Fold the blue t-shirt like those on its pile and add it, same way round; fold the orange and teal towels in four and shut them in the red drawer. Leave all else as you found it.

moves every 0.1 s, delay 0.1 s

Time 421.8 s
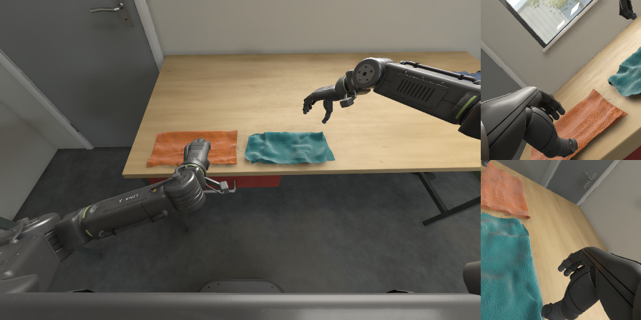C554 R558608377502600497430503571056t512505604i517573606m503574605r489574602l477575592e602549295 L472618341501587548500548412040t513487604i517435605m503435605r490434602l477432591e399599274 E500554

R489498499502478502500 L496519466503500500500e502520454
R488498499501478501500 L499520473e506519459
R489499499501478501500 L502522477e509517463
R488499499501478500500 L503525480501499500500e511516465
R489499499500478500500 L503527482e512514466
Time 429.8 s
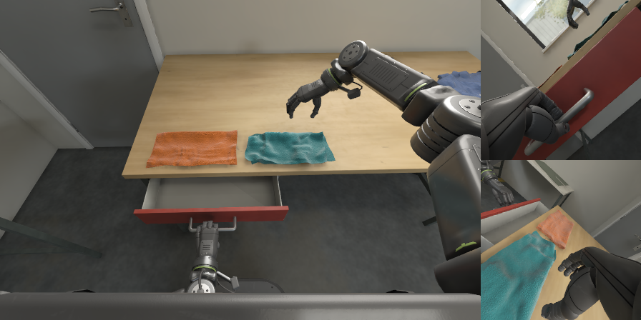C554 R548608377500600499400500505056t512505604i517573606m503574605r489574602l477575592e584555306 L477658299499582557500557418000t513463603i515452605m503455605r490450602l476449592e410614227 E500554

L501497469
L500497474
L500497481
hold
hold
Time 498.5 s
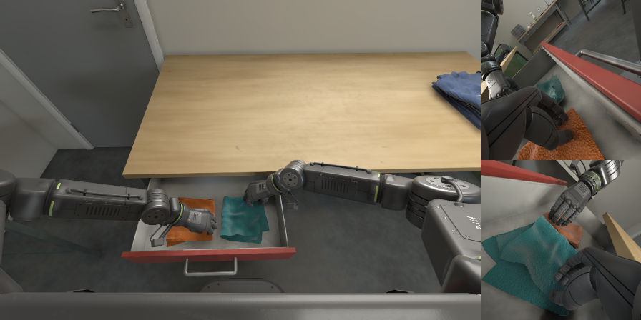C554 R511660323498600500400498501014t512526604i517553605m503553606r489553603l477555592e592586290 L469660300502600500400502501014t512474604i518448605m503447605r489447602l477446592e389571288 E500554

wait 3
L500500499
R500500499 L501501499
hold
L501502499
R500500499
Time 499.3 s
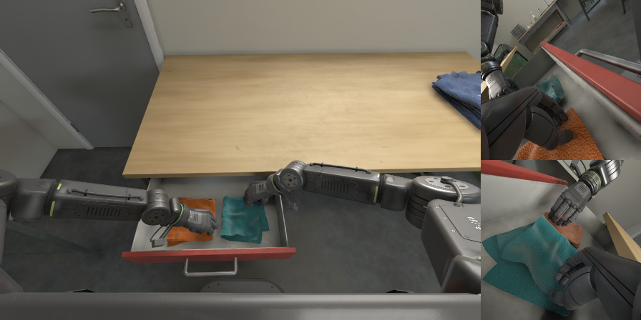C554 R511660323499600500400499501014t512526604i517553605m503553606r489553603l477555592e592586290 L469660300502600500400502501014t512474604i518448605m503447605r489447602l477446592e389571288 E500554

L500502499
R500501499
L500502499m501501500
hold
hold
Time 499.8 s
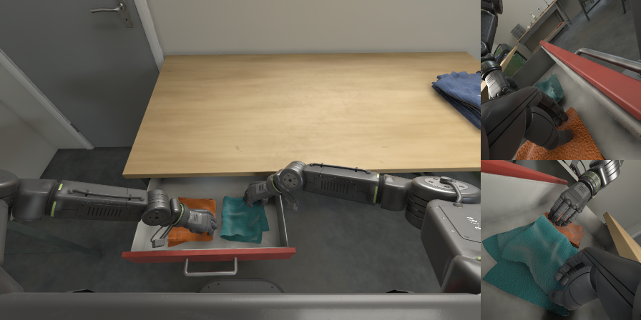C554 R511661323499600500400499501014t512526604i517553605m503553606r489553603l477555592e592586290 L469661300502600500400502501014t512474604i518448606m504448605r489447602l477446592e389571288 E500554

hold
hold
R500491499t500494500i500506500m500506500r500506500l500506500 L500492499t500506500i500493499m499493500r500494500l500494500
R501483499500500501500t500489500i500511500m500511500r500509500l500511500 L499483499500499499500t500510500i500488499m499487500r500491500l500491500
R501470500500501501500t500484500i500516500m500513500r500513500l500512500 L499469500500498499500r500491500l500491500
R501461499500501502500t500482500i500517500m500515500r500516500l500514500 L499460499500497498500t500505500i500495500m500495500
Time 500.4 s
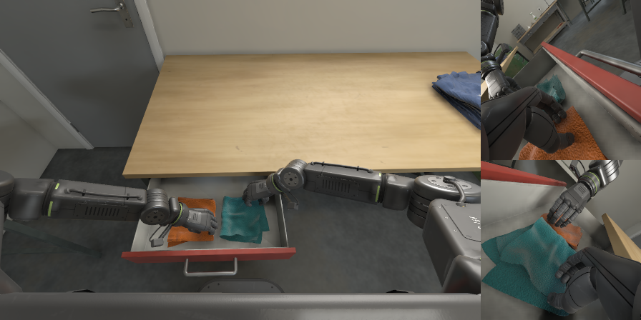C554 R511658323498600500400498501029t512519605i518560605m503560606r489560603l477562592e592585290 L469658300502600500400502501028t512480604i518440605m503439605r489441602l477439592e388571287 E500554

R501459499500501502500t500481500i500518500m500517500r500520499l500514498 L500458499500494497500i500500501
R501462498500502502500t500482500i500515501m500520500r500516500l500514496 L501463499501490495500m500502500
R502469498500502502500t500484498i500513499m500517499r500514500l500513494 L502470500502486493500
R503475497500502502500m500511499 L503476501503483492500
R503478497500502502500i500504499r500507499l499507496 L505479502503482490500
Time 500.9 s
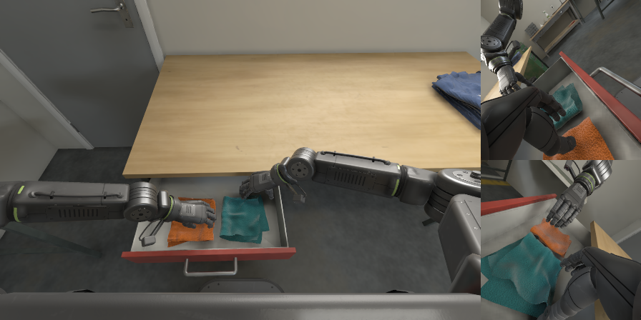C554 R511644323496600501400496504081t512492604i518585605m503587605r489585603l477583589e598580289 L469644301508600502401508489033t512484604i518438606m503438605r489437602l477436592e382565281 E500554

R505480496500502502500 L506480502503481490500
R505480496500503502500 L508481503503481490500
R507481495i500503499 L508483503504481490500
R507481495500503502500 L509485503504480490500
R508482495 L509487502504480490500
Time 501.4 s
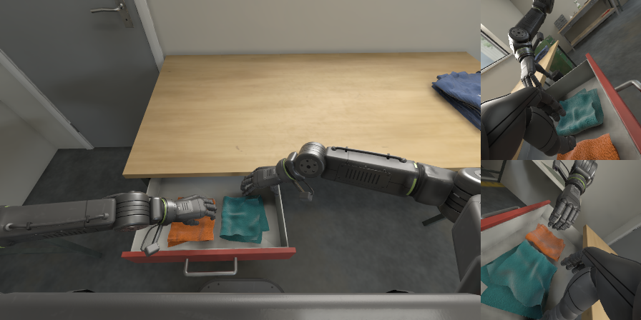C554 R513636322493600501400493507081t512489603i518588604m503590605r489590602l477585587e602576287 L472636302520598510409522465033t512484604i518438606m503438605r489437602l477436592e377570269 E500554

R508483495500503502500 L508489501504480490500
R508484494e510490494 L508491500505480491500
R509485494500503501500e511489493 L509493497506480492500
R510486494500504500500 L510495495507479494500
R512487493500504500500 L512495492507479494500
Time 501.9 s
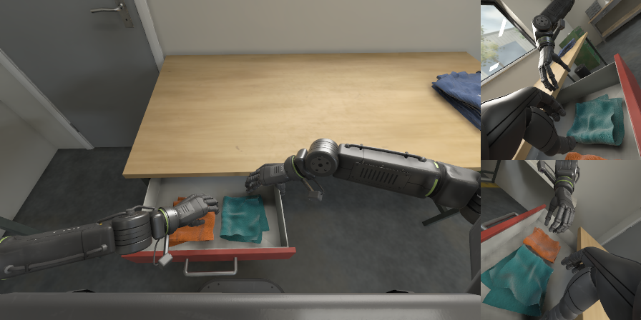C554 R516629320491600501401491511081t512489603i518589604m503590605r489590602l477585587e606572284 L476633303527594522425535443033t512484604i518438606m503438605r489437602l477436592e377579259 E500554

R514487493500504500500 L512496490507479495500
R515487493500504500500 L512496487507479495500
R516488493500504500500 L512496485507479495500e522535469
R516489493499504500500 L512496484507479495500e525534467
R516489493499504500500 L511497483507479495500e527532465
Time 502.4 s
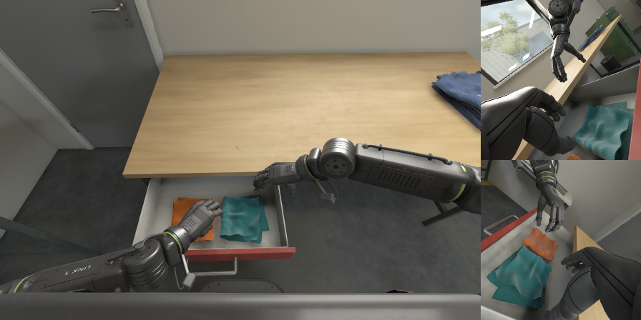C554 R522624318491600502402491517081t512489603i518589604m503590605r489590602l477586587e611568280 L480631299525589537447545428033t512484604i518438606m503438605r489437602l477436592e383593247 E500554

R516490493500504500500 L509498482507479495500e529530462
R517490493500504500500 L507499479507479495500e529525460
R520489493500505500500l500502499 L504501470506480496500
R524488493500505500500 L501502461504480498500
R526488493500506500500 L497504454503482499500
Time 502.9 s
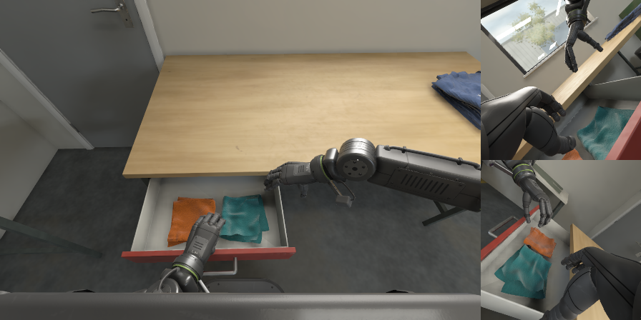C554 R529620315491600502403491523081t512489603i518589604m503590605r489590602l476587586e616564273 L483631291518584551472554421033t512484604i518438606m503438605r489437602l477436592e394604232 E500554

R526489493500506500500 L494506450502483500500
R526490494500506500500 L491510452502482500500e517494451
R527491496500506500500 L491515456502482500500e521491448
R529492497500506500500 L491524465502484500500e523490451
R529493498500505500500 L493533473501488500500e523491459
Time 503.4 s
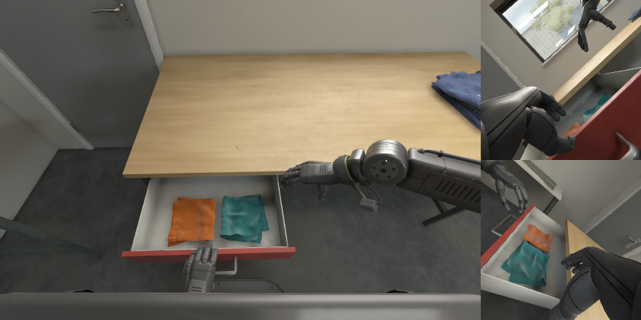C554 R540616313491600503405491530081t512489603i518589604m503590605r489590602l476588586e622559263 L480635273505582557493557418033t512484604i518438606m503438605r489437602l477436592e401604212 E500554

R524495499 L495536483501492500500e520496473
R516497500500502499500 L497532490500495500500e515501486
L498521496
R503499500
R501500500500501500500
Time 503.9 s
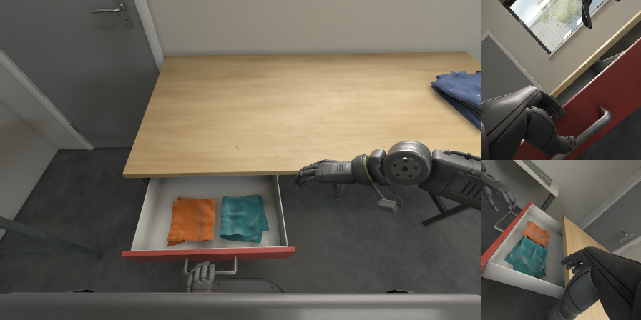C554 R547614313492600503406491534081t512489603i518589604m503590605r489590602l476588586e624555256 L478646268500582558501558418033t512484604i518438606m503438605r489437602l477436592e408602202 E500554

hold
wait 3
R499499500 L499500500
R498499500
hold
L499500500
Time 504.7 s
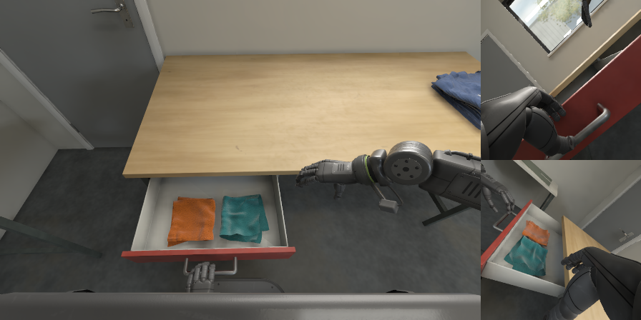C554 R547614313491600503407491535081t512489603i518589604m503590605r489590602l476588586e624554255 L478647268500582557501557418033t512484604i518438606m503438605r489437602l477436592e408603202 E500554

hold
L499500500
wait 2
L499503501
L499507502
L499513503
L498517504500499501500
L498519505
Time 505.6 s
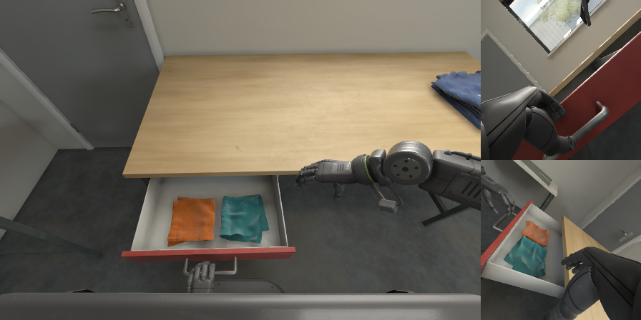C554 R547614313491600503407491535081t512489603i518589604m503590605r489590602l476588586e624555255 L478649269500582558501558418033t512484604i518438606m503438605r489437602l477436592e409603202 E500554

L498519506
L499517505
L499514504
hold
L499504501
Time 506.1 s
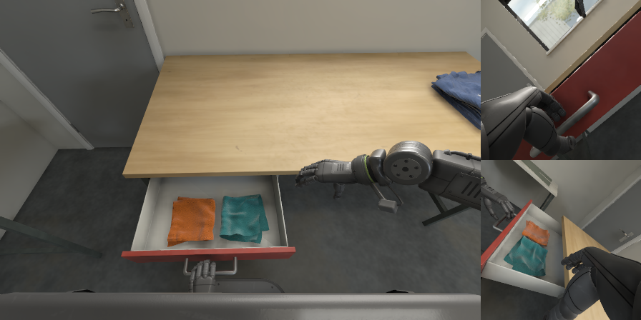C554 R547614313491600503407491535081t512489603i518589604m503590605r489590602l476588586e624555255 L477656271499582558501558418033t512484604i518438606m503438605r489437602l477436592e411606204 E500554

hold
hold
hold
Lt500495500i500506500m500505500r500505500l500504500
hold
Li500506500m500505500r500505500l500504500
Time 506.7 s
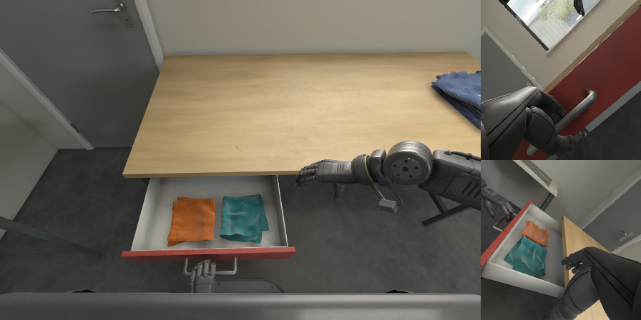C554 R547614313491600503407491535081t512489603i518589604m503590605r489590602l476588586e624555255 L477657271499582557501557418028t512481604i518441606m503440605r489440602l477438592e411606205 E500554

Lt500496500i500506500m500505500r500505500l500505500
Lt500496500i500506500m500505500r500505500l500505500
Lt500496500i500507500m500505500r500505500l500505500
Lt500496500i500507499m500505500r500505500l500506500
Lt500496500i500507499m500505500r500505500l500506500
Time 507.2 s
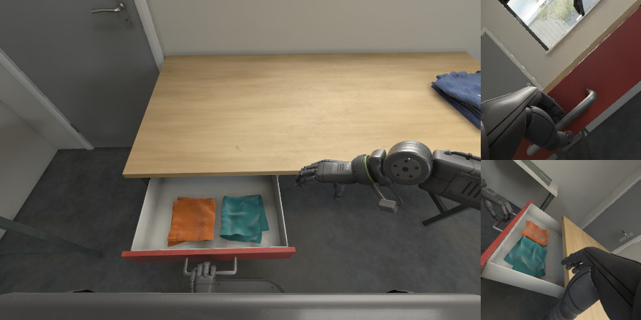C554 R547614313491600503407491535081t512489603i518589604m503590605r489590602l476588586e624555255 L477657271499582557501557418014t512476604i518450606m503448605r489447602l477445592e411606205 E500554

Lt500496500i500502499m500505500r500505500l500506500
Lt500496500m500505500r500501500l500506500
Lt500495500l500506500
Lt500495500m500500499l500501500
Lt500495500i500499500m500499499l501500499
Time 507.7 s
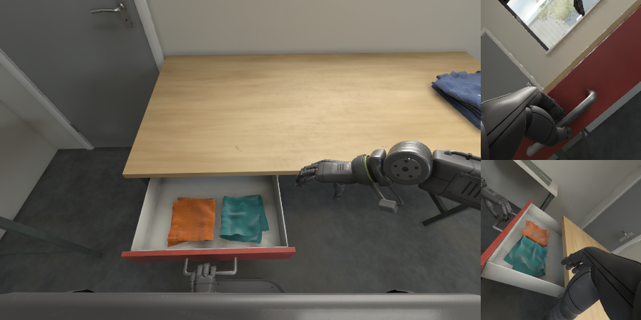C554 R547614313491600503407491535081t512489603i518589604m503590605r489590602l476588586e624555255 L477657271498582557501557418005t513470605i518452605m503453606r489450603l476452593e411606204 E500554

Lt501493498i500503499m500504499r501502499l501503499
Lt502481492i499511496m501509497r501504499
Lt504470483i499518492m501513494r501505498
Lt505468480i499518491r500506498l501504499
Li500518492m501511495l501505498
L499498498500500499500t505469482
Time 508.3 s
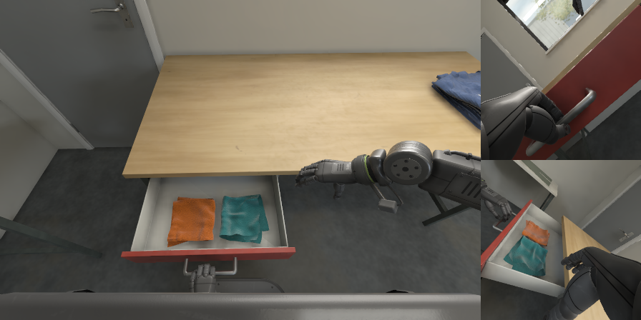C554 R547614313491600503407491535081t512489603i518589604m503590605r489590602l476588586e624554255 L477657271498582557500557418000t513465603i515454604m503456605r489452602l476451592e411606204 E500554

Lt504470482m500509495
Li499516492
hold
L500498498t504469481l500503499
L500498502
L500498507
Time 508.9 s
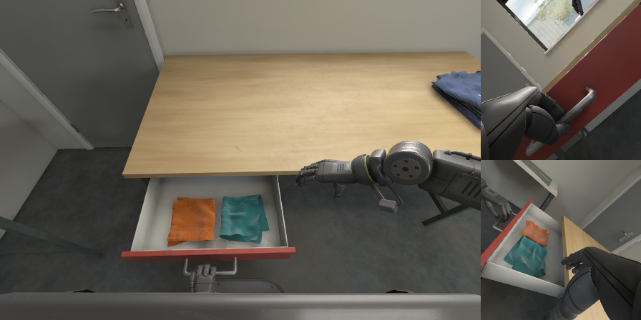C554 R547614313491600503407491535081t512489603i518589604m503590605r489590602l476588586e624554255 L477657271498582557500557418000t513466603i518455604m504457605r489452602l477452592e411606205 E500554

L500497515
L499497523
L499496530r501502500
L499495535t505467481
L499496537i499509495
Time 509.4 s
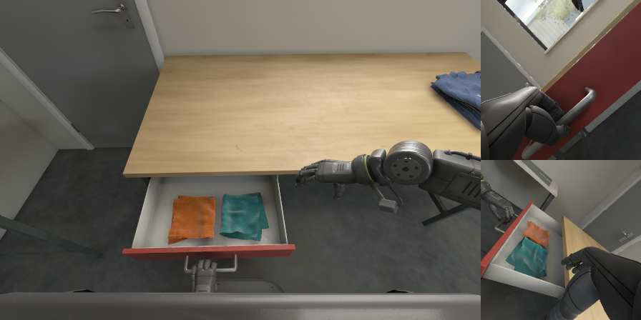C554 R547614313491600504407491535081t512489603i518589604m503590605r489590602l476588586e624555256 L477658276499582557500557418000t513467604i518461602m504463602r490456600l477454591e411608208 E500554

L498496537498499500500r500501500
L498496536
L498497536
L498497536r500501500
L498497536
